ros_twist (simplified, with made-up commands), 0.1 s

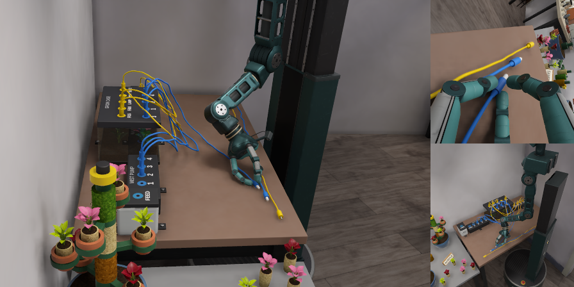R 219 242 799, 7 85 -53, 88 19 43, 15, tips 0 -16 152, 14 8 152, -14 8 152. Base. Camera 954 1228 1529, -46 -77 -45, -88 47 8

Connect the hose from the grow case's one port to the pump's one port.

twist: {linear: {x: 0.000, y: 0.000, z: 0.000}, angular: {x: 0.00, y: 0.00, z: 0.00}}
gripper: {position: 0.000}
thumb: {thumb_x: 0.000, thumb_y: 0.034, thumb_z: -0.010}
index: {index_x: -0.041, index_y: -0.026, index_z: -0.016}
middle: {middle_x: 0.043, middle_y: -0.032, middle_z: -0.020}
cmd_vel: {linear: {x: 0.000, y: 0.000}, angular: {z: 0.00}}
